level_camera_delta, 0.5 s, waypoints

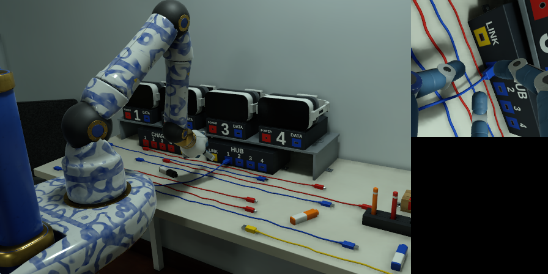R -37 526 1363, 30 58 76, 91 -42 -4, 35, tips 0 -25 147, 22 13 147, -22 13 147. Base. Camera 612, -2 33 94, 100 6 0

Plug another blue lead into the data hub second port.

R416491552501435500501t500500500i500500500m500500500 B500500500
